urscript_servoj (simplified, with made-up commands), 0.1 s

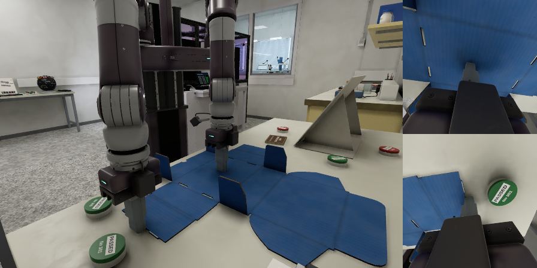R joints 24 73 26 57 -1 23 -37, 469 -369 12, 1 -1 -100, 24 -97 1, 0. L joints -40 81 2 81 -1 16 54, 386 -81 15, 0 1 -100, 23 -97 -1, 0. Torso joints 839. Base. Camera 809 -464 283, -77 57 -28, 59 80 -2
right: servoj([0.4121, 1.2727, 0.4548, 0.9991, -0.0116, 0.4040, -0.6472])
right: rq_move(255)
left: servoj([-0.6922, 1.4180, 0.0377, 1.4163, -0.0123, 0.2738, 0.9410])
left: rq_move(255)
set_torso([0.839])
set_base([0.000, 0.000, 0.0000])

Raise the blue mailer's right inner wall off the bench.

right: servoj([0.4075, 1.2418, 0.4655, 1.0245, -0.0070, 0.4023, -0.6468])
left: servoj([-0.6916, 1.4372, 0.0385, 1.4009, -0.0040, 0.2677, 0.9318])
set_torso([0.838])
set_base([0.000, 0.000, 0.0002])
